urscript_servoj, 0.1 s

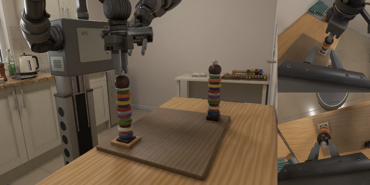R joints 125 25 -114 111 -72 27 166, 487 -190 297, 0 0 -100, -13 99 0, 30. L joints 122 15 -104 120 -36 -9 -45, 469 -77 358, 31 -65 -70, -91 -42 0, 44. Torso joints 730. Camera 989 -715 379, -61 76 -22, 78 62 -5
servoj([2.1771, 0.4439, -1.9828, 1.9363, -1.2533, 0.4630, 2.8951]) # right
rq_move(184) # right
servoj([2.1207, 0.2692, -1.8157, 2.1022, -0.6345, -0.1539, -0.7846]) # left
rq_move(153) # left
set_torso([0.730])

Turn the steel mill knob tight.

servoj([2.2696, 0.4755, -2.0464, 1.9116, -1.2473, 0.5367, 2.8179]) # right
rq_move(138) # right
servoj([2.1217, 0.2681, -1.8153, 2.1050, -0.6353, -0.1566, -0.7819]) # left
